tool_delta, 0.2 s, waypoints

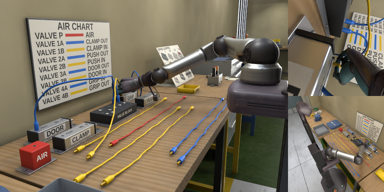R -130 309 1319, -56 45 70, -79 -5 -61, 0, tips 14 37 105, 18 60 109, 7 45 62, -10 43 56, -22 42 51. Base. Camera 366, 0 24 97, 100 2 0

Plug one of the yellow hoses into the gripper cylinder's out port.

R499501500500500499499t507523483i506473480m500499501r500499500l500500500 B500500500
